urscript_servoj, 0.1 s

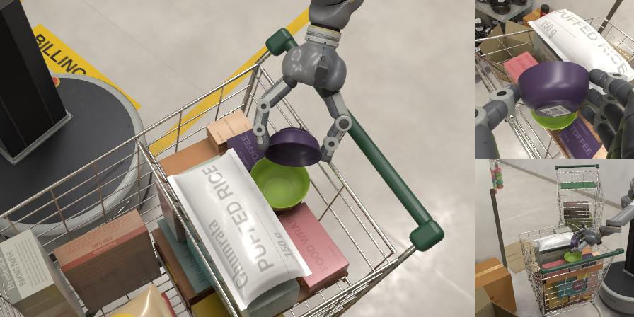R joints -44 79 -66 41 -12 86 140, 832 130 1067, 32 -71 -63, -86 -50 13, 91, tips 0 -59 176, 30 54 178, 0 55 178, -30 53 178. Torso joints 825. Camera 1172 -383 2085, -34 36 -87, 74 68 0
servoj([-0.7752, 1.3735, -1.1437, 0.7205, -0.2166, 1.5005, 2.4459])
rq_move(102)
set_thumb([0.000, -0.059, 0.176])
set_index([0.030, 0.054, 0.178])
set_middle([0.000, 0.055, 0.178])
set_ring([-0.030, 0.053, 0.178])
set_torso([0.825])

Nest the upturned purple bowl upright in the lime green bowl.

servoj([-0.8188, 1.3805, -1.1339, 0.8181, -0.1897, 1.3601, 2.4791])
rq_move(127)
set_thumb([0.000, -0.055, 0.176])
set_index([0.030, 0.052, 0.178])
set_middle([0.000, 0.053, 0.178])
set_ring([-0.030, 0.052, 0.178])
